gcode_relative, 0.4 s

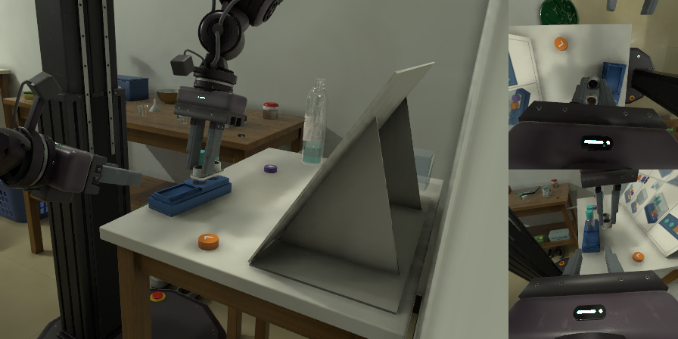R 256 -222 93, 6 93 -37, 100 -6 0, 42. L 306 -100 88, -1 -24 -97, -100 6 0, 23. Base. Camera 691 -599 289, -47 83 -31, 86 51 5

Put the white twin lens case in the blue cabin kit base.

T2 G91 G1 X-46.7 Y-14.7 Z-17.5 A-0.1 B-0.2 C-0.8 S0.0
